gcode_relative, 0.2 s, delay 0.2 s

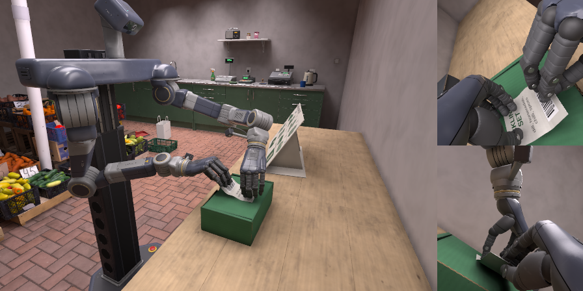R 482 -7 119, 82 7 -57, 57 5 82, 0, tips 15 40 124, 21 51 126, 4 52 126, -12 47 122, -28 49 110. L 556 -3 100, 7 -2 -100, -12 99 -3, 27, tips 14 -26 124, 21 -67 126, 4 -68 125, -13 -68 122, -28 -70 110. Base. Camera 766 -654 503, -41 84 -34, 90 44 1

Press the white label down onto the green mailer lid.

T1 G91 G1 X1.5 Y0.1 Z2.1 A0.0 B0.0 C0.0 S0.9
T1 M100 (thumb) -0.5 -4.8 0.6
T1 M100 (index) 0.1 3.4 0.5
T1 M100 (middle) 0.0 3.6 0.2
T1 M100 (ring) 0.0 1.9 0.1
T1 M100 (little) -0.2 1.8 0.5
T2 G91 G1 X0.4 Y-0.1 Z-0.2 A0.0 B0.0 C0.0 S26.5
